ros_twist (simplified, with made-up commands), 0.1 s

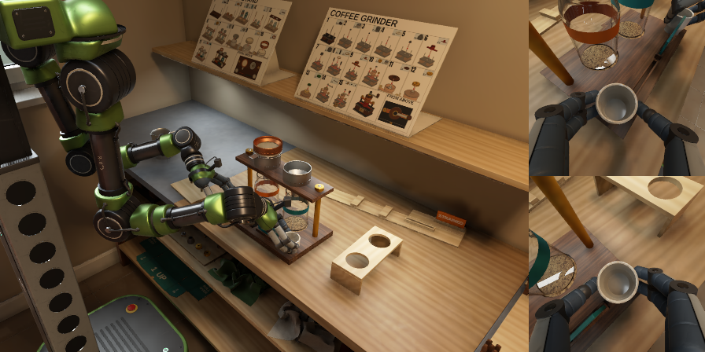R 409 -500 877, 48 -38 -79, -62 -78 0, 44, tips 0 -30 145, 12 31 147, -12 31 146. L 407 -228 871, 38 -60 -71, -85 -52 -1, 44, tips 0 31 145, 12 -31 146, -12 -30 146. Base. Camera -250 -1098 1623, 58 62 -52, 73 -68 0

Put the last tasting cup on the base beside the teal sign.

right_twist: {linear: {x: -0.003, y: 0.003, z: -0.008}, angular: {x: 0.00, y: 0.00, z: 0.00}}
right_gripper: {position: 0.029}
right_thumb: {thumb_x: 0.000, thumb_y: 0.000, thumb_z: 0.000}
right_index: {index_x: 0.000, index_y: 0.000, index_z: 0.000}
right_middle: {middle_x: 0.000, middle_y: 0.000, middle_z: 0.000}
left_twist: {linear: {x: 0.000, y: 0.000, z: 0.000}, angular: {x: 0.00, y: 0.00, z: 0.00}}
left_gripper: {position: 0.029}
left_thumb: {thumb_x: 0.000, thumb_y: 0.000, thumb_z: 0.000}
left_index: {index_x: 0.000, index_y: 0.000, index_z: 0.000}
left_middle: {middle_x: 0.000, middle_y: 0.000, middle_z: 0.000}
cmd_vel: {linear: {x: 0.000, y: 0.000}, angular: {z: 0.00}}
